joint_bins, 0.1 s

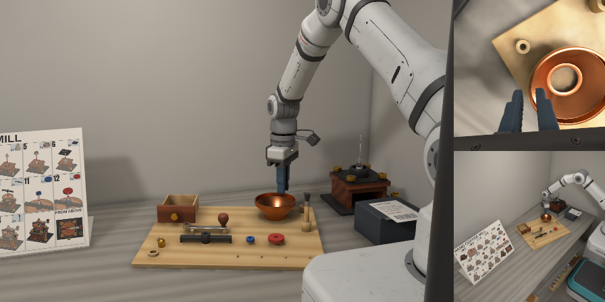R joints -3 52 85 0 43 136, 682 32 77, 1 0 -100, -73 68 0, 15. Torso joints 512. Base. Camera -391 449 488, 94 -23 -26, -25 -97 -3

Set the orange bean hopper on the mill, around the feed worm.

128 129 127 128 127 128 35 128 128 128 128
